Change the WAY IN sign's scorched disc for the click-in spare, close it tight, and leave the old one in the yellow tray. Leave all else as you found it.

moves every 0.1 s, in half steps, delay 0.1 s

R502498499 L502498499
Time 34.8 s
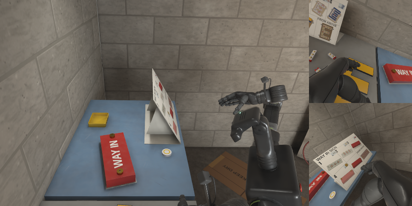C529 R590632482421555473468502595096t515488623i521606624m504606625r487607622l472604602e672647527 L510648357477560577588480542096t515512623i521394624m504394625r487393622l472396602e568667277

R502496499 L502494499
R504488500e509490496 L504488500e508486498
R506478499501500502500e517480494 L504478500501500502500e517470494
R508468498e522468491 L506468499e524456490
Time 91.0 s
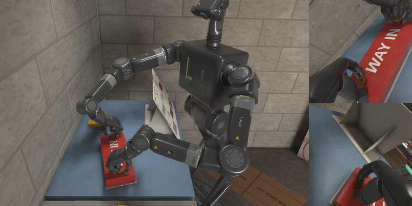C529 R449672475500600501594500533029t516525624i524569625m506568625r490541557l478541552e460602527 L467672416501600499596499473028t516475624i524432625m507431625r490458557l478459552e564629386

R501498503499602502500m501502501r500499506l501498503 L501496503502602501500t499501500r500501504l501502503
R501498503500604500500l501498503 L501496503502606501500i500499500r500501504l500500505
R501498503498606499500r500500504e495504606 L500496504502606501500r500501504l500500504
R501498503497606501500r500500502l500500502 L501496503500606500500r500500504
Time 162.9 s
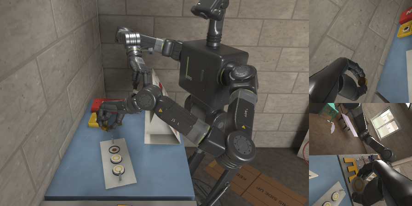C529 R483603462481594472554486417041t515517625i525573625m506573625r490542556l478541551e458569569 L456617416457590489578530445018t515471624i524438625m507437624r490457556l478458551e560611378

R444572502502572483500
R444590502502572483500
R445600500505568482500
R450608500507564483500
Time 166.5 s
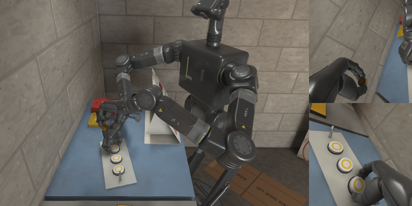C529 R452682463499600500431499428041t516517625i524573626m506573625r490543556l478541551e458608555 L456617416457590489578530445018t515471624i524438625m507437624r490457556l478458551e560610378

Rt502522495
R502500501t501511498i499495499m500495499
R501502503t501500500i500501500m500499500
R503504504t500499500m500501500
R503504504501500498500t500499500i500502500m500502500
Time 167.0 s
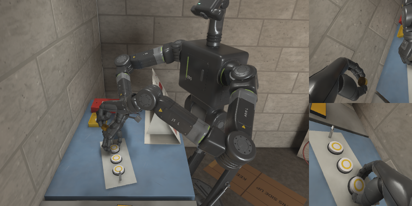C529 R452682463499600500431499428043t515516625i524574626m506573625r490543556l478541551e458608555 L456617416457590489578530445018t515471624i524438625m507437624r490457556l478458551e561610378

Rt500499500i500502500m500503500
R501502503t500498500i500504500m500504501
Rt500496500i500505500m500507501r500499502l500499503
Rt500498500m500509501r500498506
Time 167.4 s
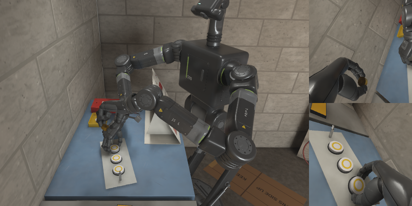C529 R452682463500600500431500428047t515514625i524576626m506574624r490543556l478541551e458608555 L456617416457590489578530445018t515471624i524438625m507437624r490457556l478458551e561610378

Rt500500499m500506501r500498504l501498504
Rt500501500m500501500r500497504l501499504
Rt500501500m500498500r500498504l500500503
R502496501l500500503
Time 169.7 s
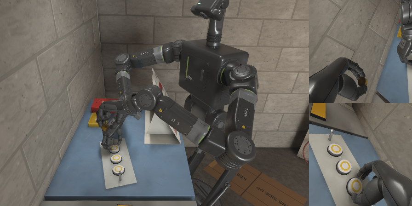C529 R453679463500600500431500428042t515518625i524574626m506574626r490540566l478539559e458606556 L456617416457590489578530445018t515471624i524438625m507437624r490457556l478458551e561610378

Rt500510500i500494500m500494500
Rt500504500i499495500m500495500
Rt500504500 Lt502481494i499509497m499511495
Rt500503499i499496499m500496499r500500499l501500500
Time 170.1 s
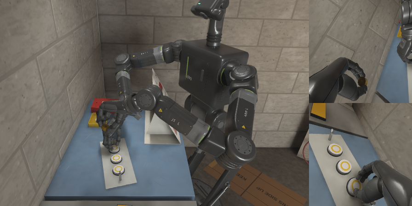C529 R453679463500600500431500428022t515528625i524565626m506565626r490540566l478539559e458606556 L456617416457590489578530445018t515471624i524438625m507437624r490457556l478458551e561610378

Rt501510497i500494498m500494498r500500498l501500498
Rt500501500i501500500m500500499r500501500l501500500
Rm500502501r500500501
Ri500503501m500503501
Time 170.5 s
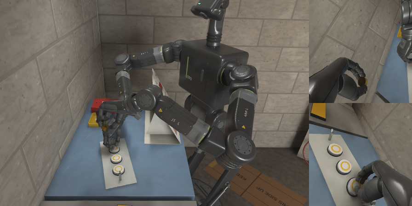C529 R453679463500600500431500428013t516533624i524561625m506561624r490540565l479539558e458606556 L456617416457590489578530445018t515471624i525439625m506437624r490457556l478458551e561610378

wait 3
R502502501
R502504501
R502506501
R502506501
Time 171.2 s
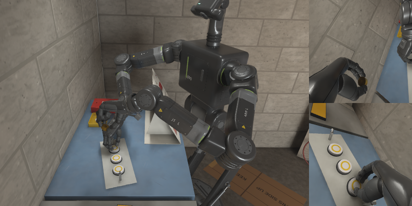C529 R453679463500600500431500428018t515531624i524563625m506563625r490540566l479539559e458606556 L456617416457590489578530445018t515471624i525439625m506437624r490457556l478458551e561610378

hold
Ri500501500
hold
hold
hold
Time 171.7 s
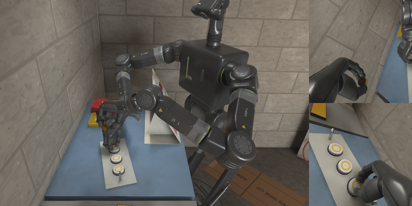C529 R453680463500600500431500428018t515530624i523563625m506563625r490540566l479539559e458607555 L456617416457590489578530445018t515471624i525439625m506437624r490457556l478458551e560610378

R501508503
R501514503i501501500
R501516503m500501500
R503520504i501502501
hold
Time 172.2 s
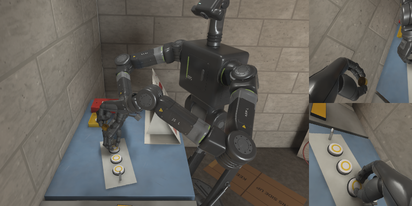C529 R452680462500600500431500428018t515529625i524562625m506562625r490540566l479539559e458607555 L457617416457590489577530445018t515471624i525439625m506437624r490457556l478458551e560610378

R503520504m500502501
R503522504i500503501m500500501
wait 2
Ri501504501
hold
Rt501502500
hold
Ri501505501
hold
R503516504t502502500
R502494505
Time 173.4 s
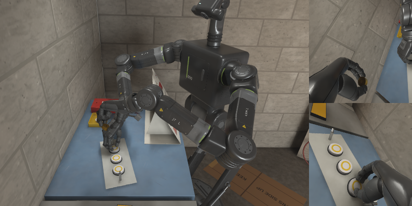C529 R453680462500600500431500428019t514530624i524563625m506563625r490540566l479539559e458607555 L457617417457590489577530445018t515471624i525439625m506437624r490457556l478458551e560610378

R501468510t502502500
R499438522501496503500t501501500
R499426543502490505500t499499500i499498499
R500440575502484508500i499497499m500500499e501450578 L504496505499500502500
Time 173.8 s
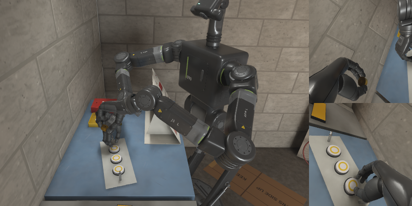C529 R452673465499600501432500426019t516532624i525567626m506563626r490540566l479539559e457604558 L456618416457590489578530445018t515471624i525439625m506437624r490457556l478458551e560611378

R497464601506478510500i499497499e511452597
R496482616508476511500i500498500
R494488620508474511500
R495492618508474511500 L502498501
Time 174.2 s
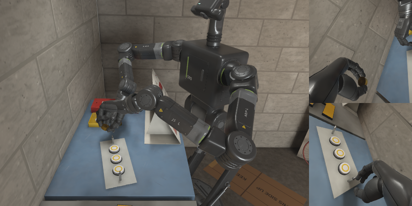C529 R451666485492600504443498418018t515530624i524564625m506563625r490540566l479539559e460595576 L456617416456589489577531445018t515471624i525439625m506437624r490457556l478458551e561611378

R494492620508474511500 Lt503481495i498509497m499510496
R495492618509474509500
R497490619509476509500
R497492619508476511500
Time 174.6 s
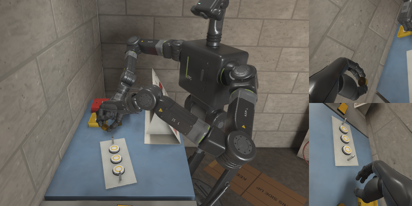C529 R450665508483598507459500409018t515530624i524563625m506563625r490540566l479539559e471590598 L456617416457589489577531445018t516471625i524439625m506438624r490457556l478458551e561611378

R496492616508474511500
R495492618508474511500
R495490618508474511500
R494492620508474511500
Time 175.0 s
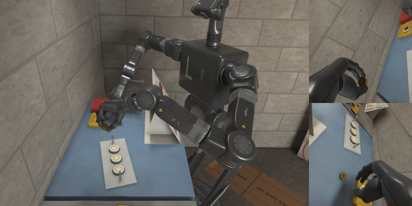C529 R449663532475597508475501403018t515530624i524563625m506563625r490540566l479539559e489586616 L456617417457589489577531445018t516471625i524439625m506438624r490457556l478458551e561611378

R495492618509474512500e603494549 Lt501481494m500509496
R494492615509474512500e594496540
R496492607508474511500e584500530
R497492589506478510500e566500520
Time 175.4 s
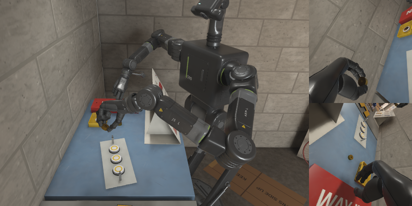C529 R448662555466594508491505401018t515530624i524563625m506563625r490540566l479539559e510585627 L456617417457589489577531445018t516471625i524439625m506438624r490457556l478458551e561611378

R498494563503484506500e544506510
R498496533e524504506
R500498512502496501500
hold
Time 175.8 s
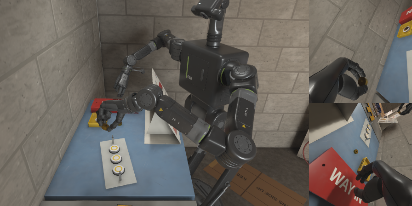C529 R447661566462592506500507400018t515530624i524563625m506563625r490540566l479539559e520585630 L457617417456589489577531445018t516471625i524439625m506438624r490457556l478458551e561611378

hold
hold
Lt500481494
hold
R499498497
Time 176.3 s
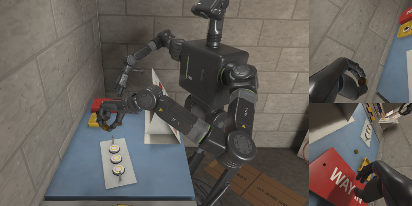C529 R447661566462592506501507400018t515530624i524563625m506563625r490540566l479539559e520585630 L456617417457589489577531445018t516471625i524439625m506438624r490457556l478458551e561611378

hold
hold
hold
Ri500501500
Rt500491502i501513501m500505501r500500501
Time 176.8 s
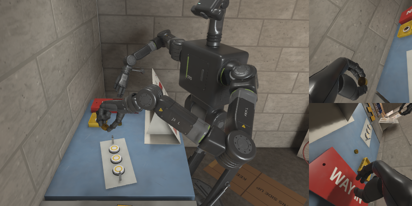C529 R447661566462592507501507400018t515530624i524563625m506563625r490540566l479539559e520585629 L456617417457589489577531445018t515471625i524439625m506437624r490457556l478458551e561611378

Rt497470501i501534498m500520501r499503518l501497506
Rt500448491i500551490m499543496r496527543l498507531
Rt500447483i497551482m498553487r493567543l493543545
Rt499464483i496533484m498544483r495581521l487580522
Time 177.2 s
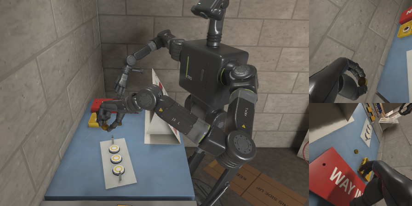C529 R447661566462592507501507400094t514491623i525606621m506594625r488552600l479539580e520585629 L456617417457589489577531445018t515471625i524439625m506437624r490457556l478458551e561611378

Rt500482487r500558499l492577493
Ri499505495m499511493r504524493l495544479
Rt502497497i500502498r503513493l501514487
R499500497501500498500t501504504i500496503m500497503r501502501l503498502
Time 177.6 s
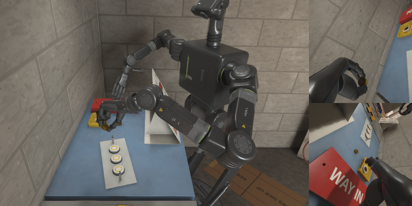C529 R447661566462592507501507400096t514464607i521629607m504629609r487623609l468622587e520585629 L456617417457589489577531445018t515471625i524439625m506437624r490457556l478458551e561611378

R496508498499500490500r500499502
R491516500497502480500t500504504i500496504m500495504
R486524501496502473500t500503502i500501500m500501500
R483530502497500469500t500504502i500499500m500499500l500501499
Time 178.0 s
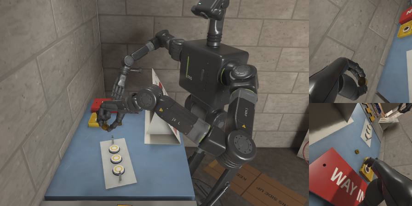C529 R446663566470595505501506400096t515468611i521625611m504625613r487624610l471619591e516585629 L457617417456589489577531445018t515471625i524439625m506437624r490457556l478458551e561611378

R481530501495500468500t500500501i500497502m500498502
R482532499495500468500t500501501i500497502m500498501
R485536499495500472500t500506504i500495503m500498501
R488544500497500476500t500501500i500500501m500500501
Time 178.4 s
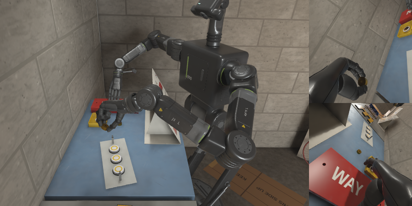C529 R443670567492600502502502400096t515471613i521623612m504624613r487624610l471620590e504586625 L456617417457589489577531445018t515471625i524439625m506437624r490457556l478458551e561611378

R495548502t500502502i500499501m500499501
R497544501t500507504i500497502m500497502
R503526499t500498499i500501500m500499500
R503508499i500502499m500501500
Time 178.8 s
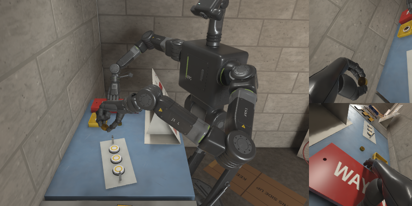C529 R442680567500600501502501400096t515476617i521620614m504622615r487624610l471620590e494586619 L456617417457589489577531445018t515471625i524439625m506437624r490457556l478458551e561611378

Rt500494495m500502499
Rt500497498
hold
hold
Rt500501501i500496503m500497503r500497502l501496503
